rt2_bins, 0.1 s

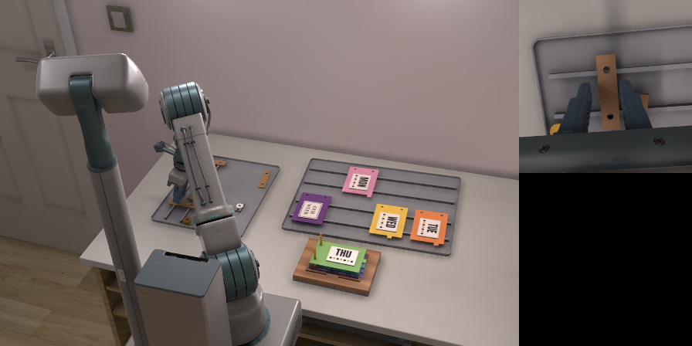R 512 340 47, 0 27 -96, 100 -4 -1, 29. Base. Camera -898 -452 1285, 75 28 -59, 31 -95 -6

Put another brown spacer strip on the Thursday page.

0 128 128 128 128 128 128 189 128 128 128
